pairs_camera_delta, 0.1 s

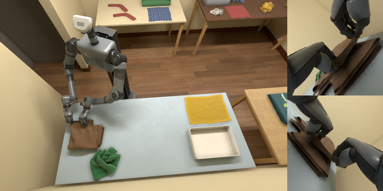R -678 245 1296, 5 92 39, 37 35 -86, 0, tips 16 45 121, 24 54 124, 6 54 123, -13 49 121. L -562 266 1300, 6 92 38, 25 -39 89, 1, tips 14 -36 123, 24 -51 125, 6 -55 127, -13 -48 121. Base. Camera 1329, 0 -47 -88

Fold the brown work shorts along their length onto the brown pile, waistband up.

R: position x=+0 y=-2 z=+1 thumb thumb_x=+5 thumb_y=+23 thumb_z=-12 index index_x=-2 index_y=-17 index_z=-8 middle middle_x=+0 middle_y=-7 middle_z=-3 ring ring_x=+0 ring_y=+0 ring_z=+0 | L: position x=-1 y=-2 z=+1 rotation rx=+0.0 ry=+0.0 rz=+0.1 grip=-1 thumb thumb_x=+7 thumb_y=-35 thumb_z=-17 index index_x=-2 index_y=+22 index_z=-11 middle middle_x=+0 middle_y=+15 middle_z=-8 ring ring_x=+0 ring_y=+0 ring_z=+0 | base forward=+0 left=+0 turn_left=+0.0
